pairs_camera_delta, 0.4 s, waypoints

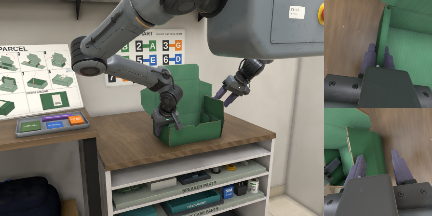R 263 -29 1210, -53 68 51, 84 31 45, 52. L -8 99 1136, -21 69 69, 92 -11 38, 13. Base. Camera 414, -1 -97 -25

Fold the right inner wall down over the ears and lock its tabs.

R: position x=-23 y=+4 z=-2 rotation rx=+5.8 ry=+3.0 rz=-8.7 grip=+10 | L: position x=+1 y=-1 z=+1 rotation rx=+0.0 ry=+0.4 rz=+0.1 grip=-13
